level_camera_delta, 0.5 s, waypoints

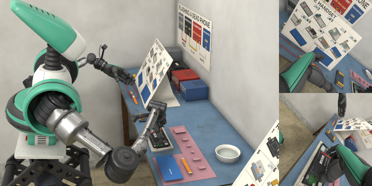R 52 808 1319, 21 98 6, -19 -2 98, 51, tips 15 2 124, 15 93 125, 6 44 67, -10 41 59, -22 41 53. L -101 700 1700, 52 42 -74, -69 -30 -66, 96, tips 15 12 123, 21 -106 124, 4 -106 125, -13 -107 122, -28 -104 102. Base. Camera 842, -2 42 91, 100 4 0

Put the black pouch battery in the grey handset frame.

R499506498503499499485t500506500i501493501m500500500r500500501l500500500 L500500500t500500500m500500500 B500500500
